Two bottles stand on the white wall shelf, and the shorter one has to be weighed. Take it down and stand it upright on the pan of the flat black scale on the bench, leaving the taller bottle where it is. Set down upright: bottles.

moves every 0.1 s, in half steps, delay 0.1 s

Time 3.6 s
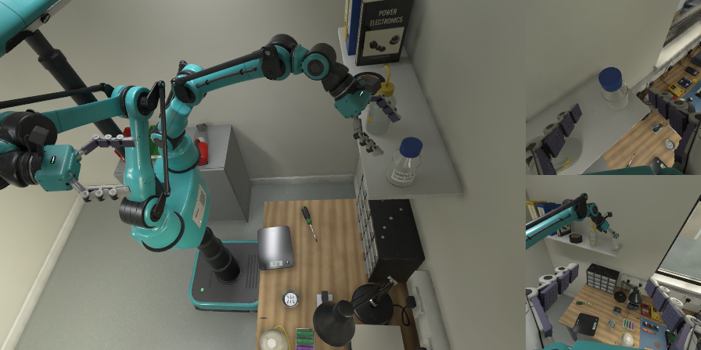C553 R415607342593531517516507401116e381628423 L560645372563567460446500416116e425630437

L535562475
L543572471500502500500
L544576469
L541572472
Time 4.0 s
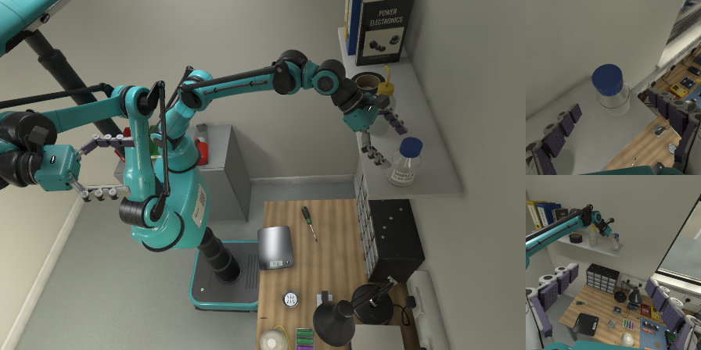C553 R415607341593531517516507401116e381628423 L566655368562567459445500416116e430636434

L535566475
L526550481
L520538487
hold
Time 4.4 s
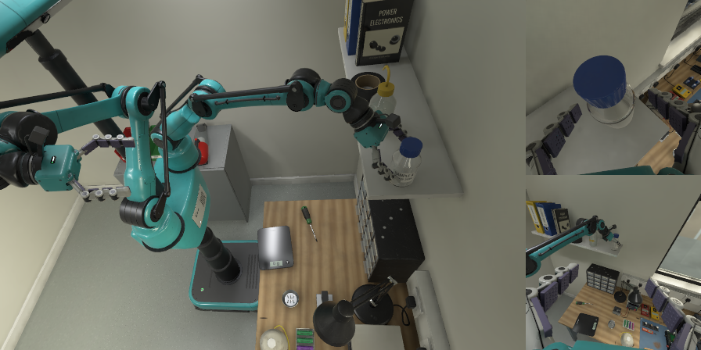C553 R415607341593531517516507401116e381628423 L572665364562567459445500416116e435642431

L503510497
hold
hold
hold
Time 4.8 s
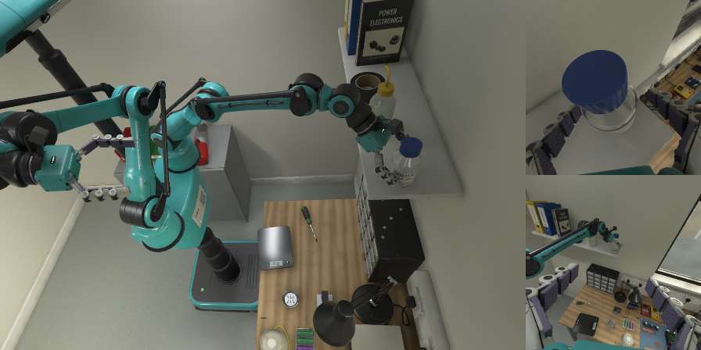C553 R415607341593531517516507401116e381628423 L573667364562567459445500416116e436644431

hold
hold
L495494503
L493492506
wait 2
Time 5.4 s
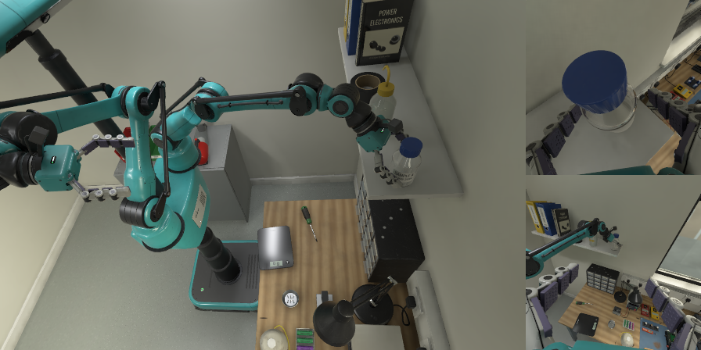C553 R415607341593531517516507401116e381628423 L572666364562567459445500416116e436643431

hold
hold
L498496500500500500460
L496496501500500500460
L496496501500500500460
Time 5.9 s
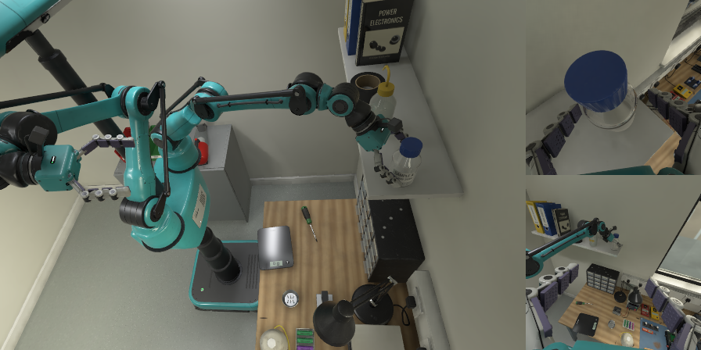C553 R415607341593531517516507401116e381628423 L572666364562567459445500416110e436643431

L497496503500500500460
L497496503500500500467
hold
hold
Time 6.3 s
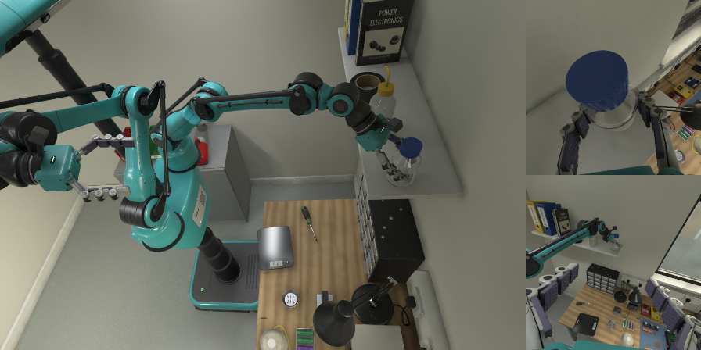C553 R415607341593531517516507401116e381628423 L572666364562567459445500416067e436643431

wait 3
L493486504
L487476505
L472464513
L453458519
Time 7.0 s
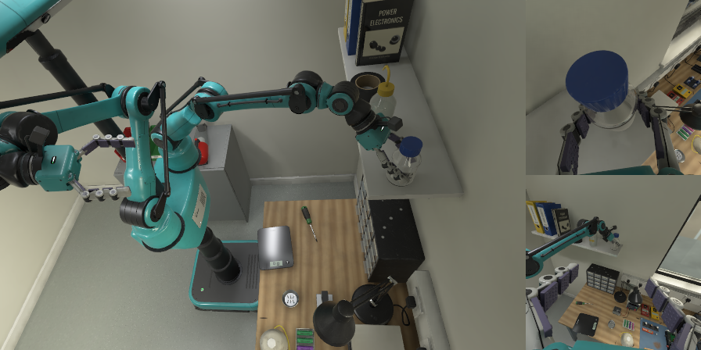C553 R415607341593532517516507401116e381628423 L571664364562567459445500416066e435642431

L429458529
L406460539
L386468548
L373478555
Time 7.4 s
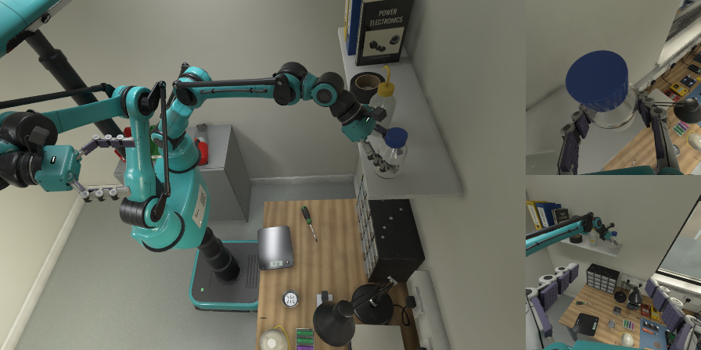C553 R415607341593531517516507401116e381628423 L556658370563566459445500416066e421627437

L366488557500502502500
L362498558500504502500
L359508554500508502500
L360520550500514502500
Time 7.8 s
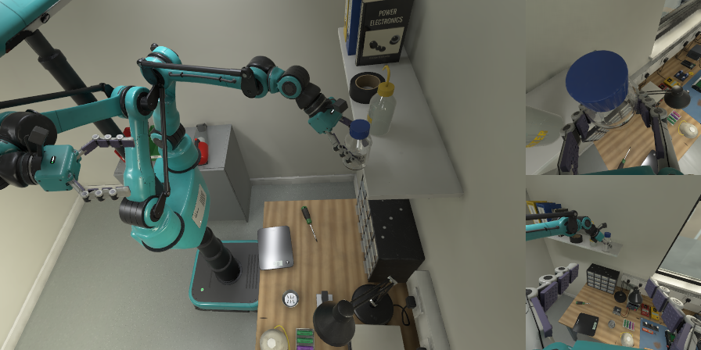C553 R415607341593532517516507401116e381628423 L538658378562566458444500417066e399614447

L360532544500516502500
L361542539502518501500
L364552534502518501500
L368560532500520502500
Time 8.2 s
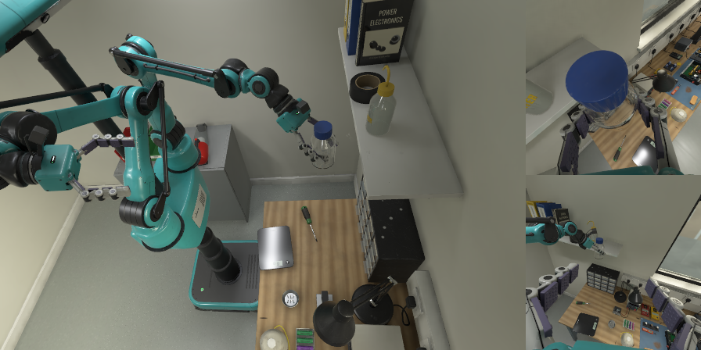C553 R415607342593532517516507401116e381628423 L516664384558567453437500423066e381609455

L371568527500520502500
L372574524500520502500
L377580519500520502500
L380584516500520500500
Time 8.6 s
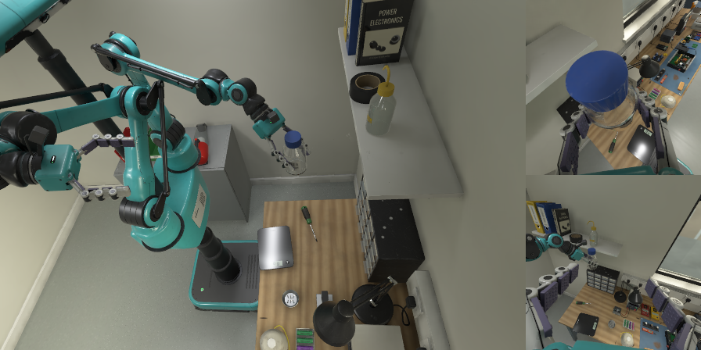C553 R415607342593532517516507401116e381628423 L496676388552567447429500430066e366609461

L384592515500520502500
L390596514500518502500
L398604514500518502500
L406610512500518502500
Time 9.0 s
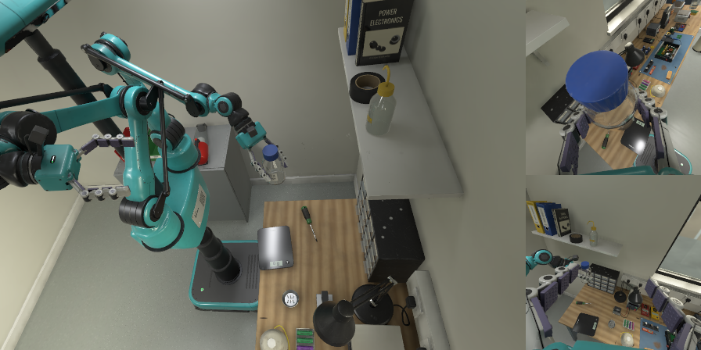C553 R415607342593532517516507401116e380628423 L479692390547567442422500437066e359610464

L416618512500520500500
L428624509502520501500
L444624507502518501500
L458618506502516501500
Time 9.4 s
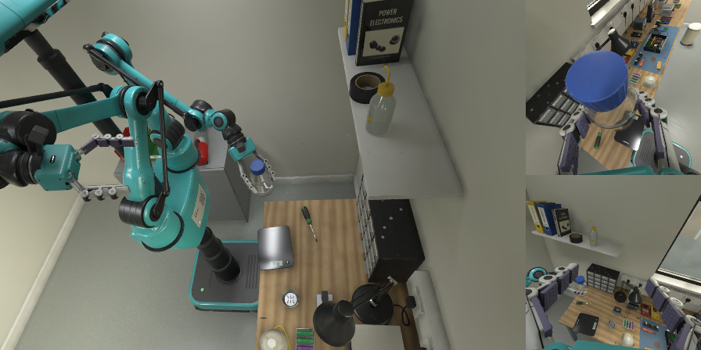C553 R415607342593531517516507401116e380628423 L467712392541566437416500446066e366609461

L472602505502514501500
L481580505502512501500
L488550503
hold
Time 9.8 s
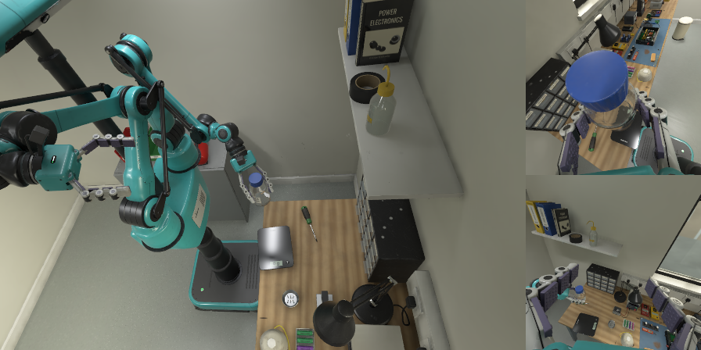C553 R415607342593532517516507401116e381628423 L464727392536567435412500452066e384610454

hold
hold
hold
hold
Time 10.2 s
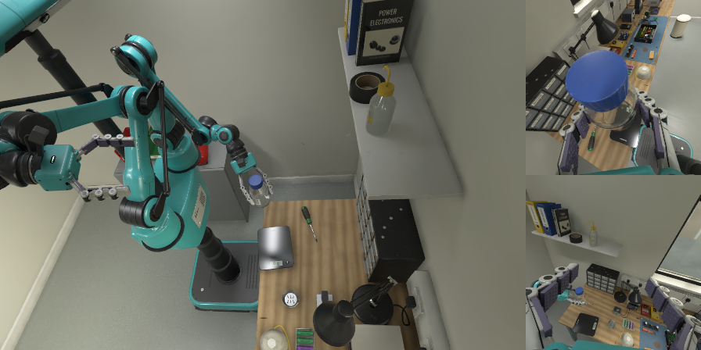C553 R415607342593531517516507401116e381628423 L463728392536567435412500452066e385610454

hold
hold
L498498500
L498498499
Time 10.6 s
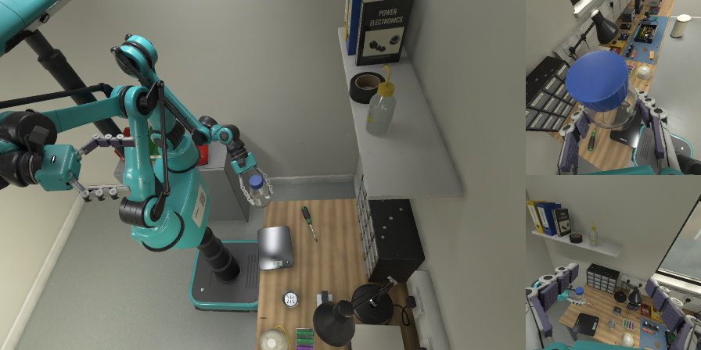C553 R415607342593531517516507401116e381628423 L464728392536567435412500452066e385610453

hold
hold
L498496500
hold
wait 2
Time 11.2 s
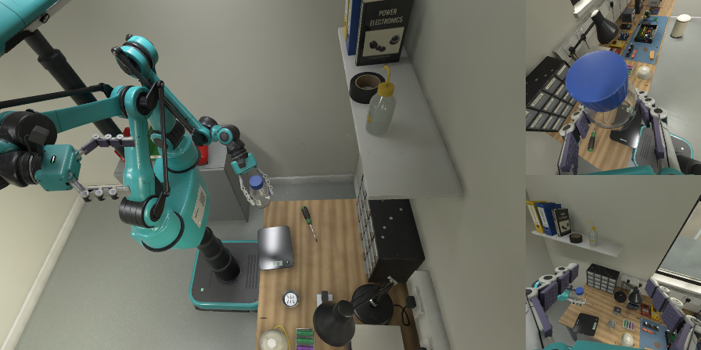C553 R415607342593531517516507401116e381628423 L464728392536567435412500452066e386610453

R496504501e500506500 L498502500e500506500
R496510501e500514500 L498510500e500514500
R496520501e500524500 L498518500e500524500
R496528501e500532500 L496526501e498532500
R496536501e500540500 L496534501e498540500
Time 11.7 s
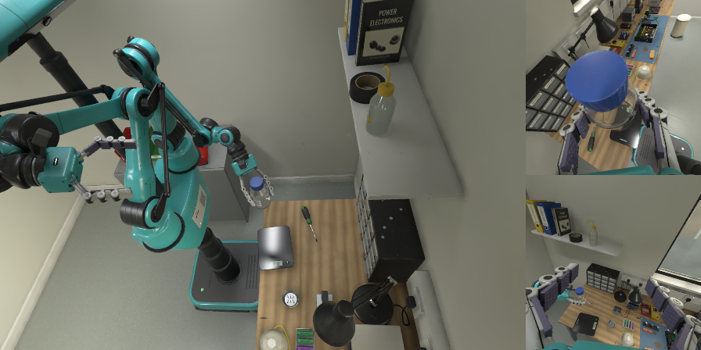C553 R415610342593531517516507401116e381631423 L464731392536567435412500452066e386613453

R496546501e498548500 L496544501e500548500
R496554501e499554502 L496552501e506554499
R496562501e499558504 L498560500e515558494
R496562501e501560504 L498562500e517560494
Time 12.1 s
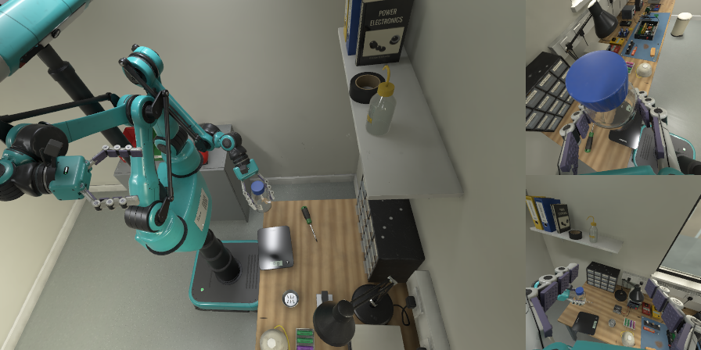C553 R415620342593531517516507401116e381639423 L464741392536567435412500452066e387621453

R496560501e500560502 L498560500e510560498
R496558501e499560502 L496558501e506560499
R496560501e499560502 L496558501e506560499
R496558501e499560502 L496556501e504558499
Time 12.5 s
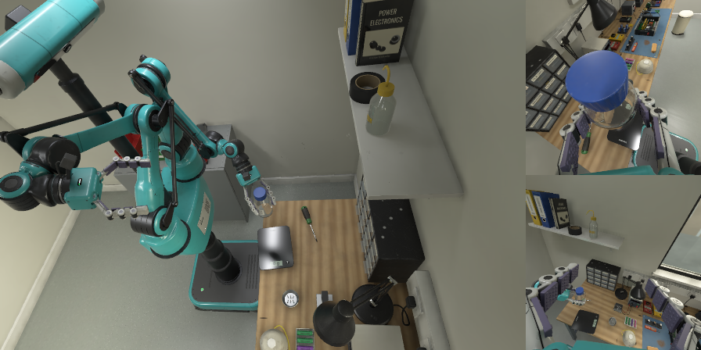C553 R415629342593531517516507401116e381649423 L464749392536567435412500452066e388631452

R496554501e498558500 L498552500e500558500
R496554501e498558500 L498552500e496558501
R496554501e498558500 L499554502e498558500
R496556501e499558502 L496556501e504558499
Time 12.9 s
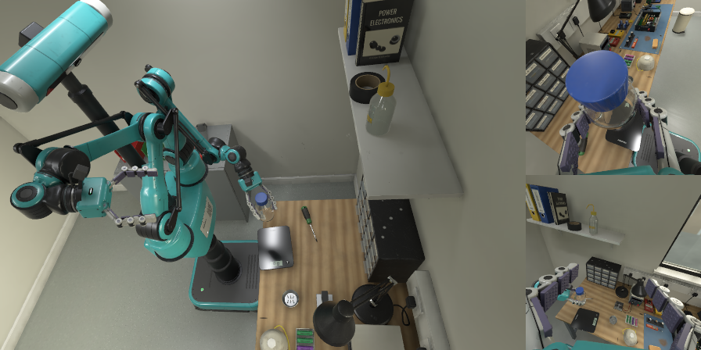C553 R415638342593531517516507401116e381658423 L464759392536567435412500452066e388640452

R496556501e499558502 L496554501e502558500
R496556501e499558502 L496554501e502558500
R496556501e498558500 L498552500e498558500
R496554501e498558500 L498552500e498558500
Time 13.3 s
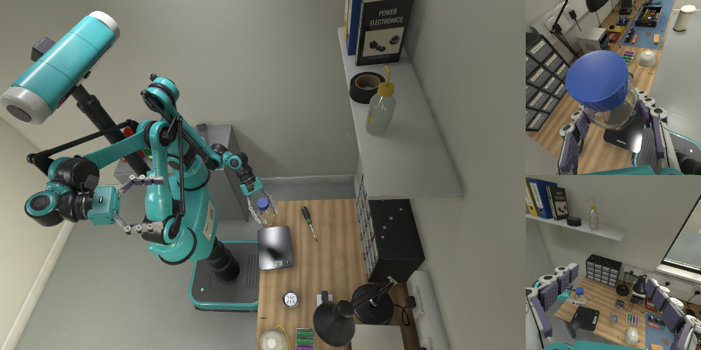C553 R415649342593531517516507401116e381667424 L464769392536567435412500452066e389649452

R496556501e498558500 L498554500e502558500
R496554501e498558500 L498554500e502558500
R496554501e498558500 L498552500e500558500
R496556501e498558500 L497554503e500558500
